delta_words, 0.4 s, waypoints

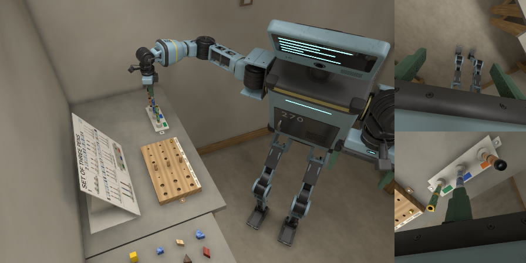R -252 817 1160, 0 100 0, -1 0 100, 0. L 396 575 444, 0 100 0, -85 0 53, 110. Base. Camera 988, -1 68 73, 100 2 0

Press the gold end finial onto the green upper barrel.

R right 1 up 8 tipaway 0 open 26 L right 0 tipaway 0 B500499500
